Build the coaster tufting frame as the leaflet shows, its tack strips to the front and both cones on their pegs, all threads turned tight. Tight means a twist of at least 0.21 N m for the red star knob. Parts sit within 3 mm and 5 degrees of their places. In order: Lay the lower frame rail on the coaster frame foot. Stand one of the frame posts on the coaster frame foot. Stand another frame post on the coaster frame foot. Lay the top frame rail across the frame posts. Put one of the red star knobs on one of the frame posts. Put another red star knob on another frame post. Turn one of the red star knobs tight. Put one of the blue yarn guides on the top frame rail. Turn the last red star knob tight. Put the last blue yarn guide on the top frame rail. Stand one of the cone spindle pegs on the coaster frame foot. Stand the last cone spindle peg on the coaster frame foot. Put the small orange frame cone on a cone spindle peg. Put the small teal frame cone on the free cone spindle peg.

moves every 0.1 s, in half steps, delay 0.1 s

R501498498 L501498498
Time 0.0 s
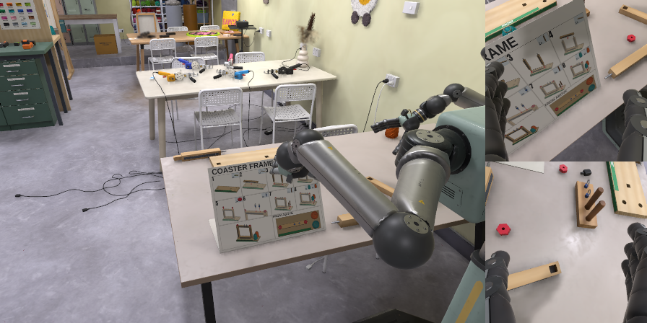C530 R652657577426567498468467589126t500425645i523574647m500574647r477574647e770628548 L540640478522564574593510464126t500576645i523426647m500426647r477426647e568606364

R501496498 L501496498
R503490499e500490500 L503488499e500490500
R503480499e500480500 L503478499e500480500
R503470499e500470500 L502470497e500470500
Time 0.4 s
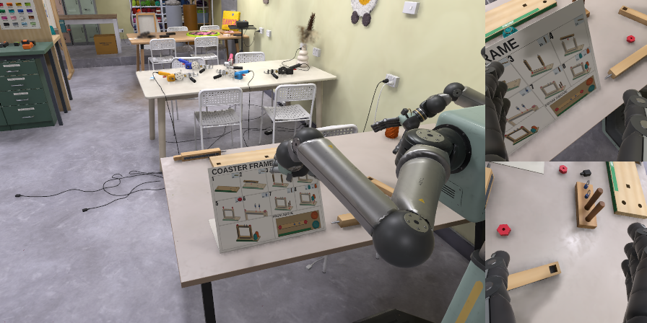C530 R652655577426567498468467589126t500425645i523574647m500574647r477574647e770628548 L540638478522564574593510464126t500576645i523426647m500426647r477426647e568605364

R502462497e500464500 L502462497e499464502
R501452498e499458502 L501454498e497460501
R501452498e496460502 L503452499e497460501
R501454498e497460501 L503454499e497460501
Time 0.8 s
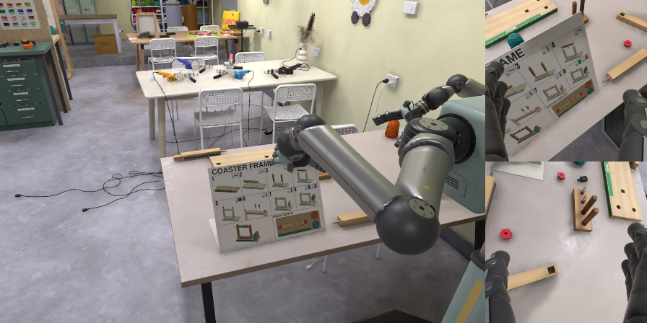C530 R652647577426567498468467589126t500425645i523574647m500574647r477574647e770620548 L540629478521564574593510464126t500576645i523426647m500426647r477426647e568598364

R503454499e500456500 L503454499e499456502
R503456499e500458500 L501456498e500456500
R503458499e500460500 L502458497e500460500
R501456498e500458500 L501456498e499460502
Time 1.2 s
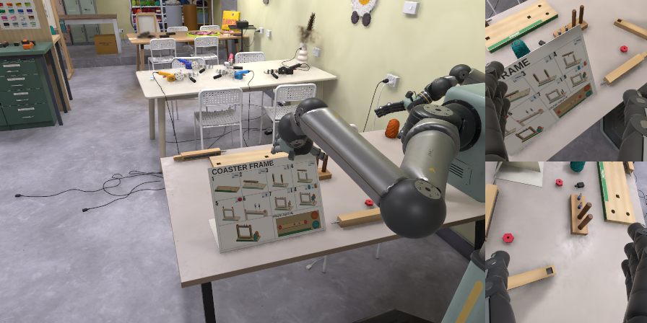C530 R652637577426567498468467589126t500425645i523574647m500574647r477574647e770611548 L540620478522564574593510464126t500576645i523426647m500426647r477426647e568589364

R501456498e500458500 L503456499e499458502
R501458498e500460500 L503458499e500458500
R501460498e500462500 L501460498e500460500
R504462498e500464500 L501462498e499464502
